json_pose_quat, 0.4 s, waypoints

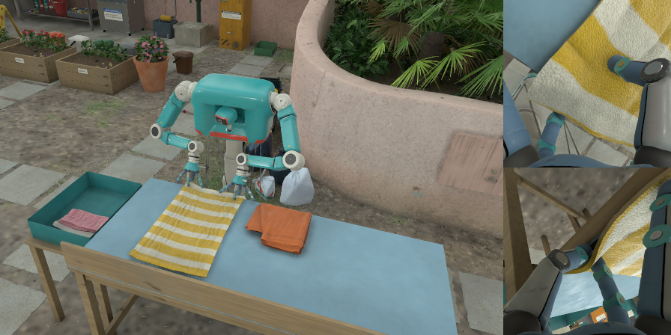R 304 -191 812, 50 -1 -86, 86 -7 50, 0, tips 0 -3 124, 81 0 120, 0 9 126, -76 0 122. L 339 95 806, 51 -4 -86, 86 -3 51, 55, tips 0 34 123, 96 0 108, 0 -35 123, -96 0 108. Base. Camera 1971 524 2095, -82 -18 -54, -24 97 5
{"right": {"position": [0.304, -0.191, 0.812], "rotation": [0.181, 0.708, 0.656, 0.187], "gripper": 0.000, "thumb": [0.000, -0.003, 0.124], "index": [0.081, 0.000, 0.120], "middle": [0.000, 0.009, 0.126], "ring": [-0.076, 0.000, 0.122]}, "left": {"position": [0.339, 0.095, 0.806], "rotation": [0.196, 0.697, 0.667, 0.177], "gripper": 0.055, "thumb": [0.000, 0.034, 0.123], "index": [0.096, 0.000, 0.108], "middle": [0.000, -0.035, 0.123], "ring": [-0.096, 0.000, 0.108]}, "base": [0.000, 0.000, 0.000]}

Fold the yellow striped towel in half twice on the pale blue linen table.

{"right": {"rotation": [0.181, 0.708, 0.657, 0.186], "thumb": [0.000, 0.023, 0.105], "index": [0.085, 0.000, 0.117], "middle": [0.000, -0.029, 0.094]}, "left": {"position": [0.334, 0.096, 0.812], "gripper": 0.045, "thumb": [0.000, 0.029, 0.123], "middle": [0.000, -0.030, 0.123]}}
